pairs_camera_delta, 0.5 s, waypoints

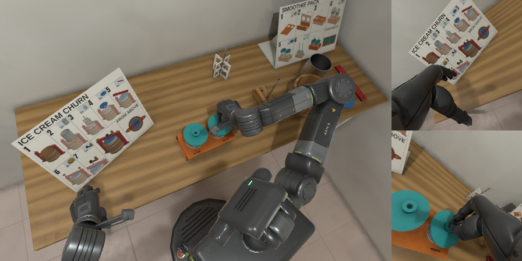R 100 -44 891, -6 36 93, -34 -88 32, 1, tips 15 35 124, 21 48 125, 4 54 126, -13 48 121, -28 50 109. L -291 237 699, -8 42 91, 48 81 -33, 96, tips 15 12 123, 21 -104 125, 4 -106 125, -13 -107 121, -28 -104 102. Base. Camera 949, 8 -42 -90

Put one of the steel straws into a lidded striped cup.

R: position x=+0 y=+0 z=+0 grip=+33 thumb thumb_x=+0 thumb_y=-13 thumb_z=+0 index index_x=+0 index_y=+23 index_z=+0 middle middle_x=+0 middle_y=+16 middle_z=-1 ring ring_x=+0 ring_y=+18 ring_z=+0 little little_x=+0 little_y=+20 little_z=+0 | L: position x=+0 y=+0 z=+0 rotation rx=+0.0 ry=-0.1 rz=+0.0 thumb thumb_x=+1 thumb_y=+0 thumb_z=+0 index index_x=+0 index_y=-2 index_z=+0 middle middle_x=+0 middle_y=+0 middle_z=+0 ring ring_x=+0 ring_y=+0 ring_z=+0 little little_x=+0 little_y=+0 little_z=+0 | base forward=+0 left=+0 turn_left=+0.0
